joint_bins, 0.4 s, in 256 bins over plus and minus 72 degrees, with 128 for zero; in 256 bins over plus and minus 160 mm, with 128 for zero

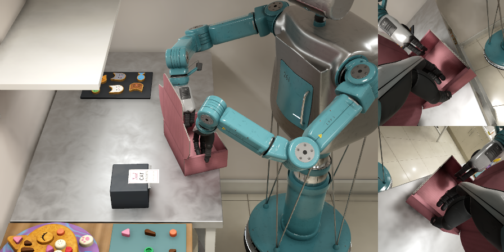R joints 76 29 -63 92 80 -82 -29, 509 -97 939, 3 -21 -98, 10 97 -21, 29, tips 15 25 124, 21 69 125, 4 69 125. L joints 68 20 -46 84 71 -96 -47, 527 96 938, 7 20 -98, 7 98 21, 30, tips 15 -24 124, 21 -69 125, 4 -69 126. Torso joints 281. Base. Camera 1089 1235 2015, -33 -73 -60, -91 41 0

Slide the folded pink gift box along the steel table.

128 128 128 128 128 128 128 69 128 128 128 128 128 128 128 128 128 128 128 128 128 128 128 128 39 128 128 128 128 128 128 128 128 128 128 133 117 132
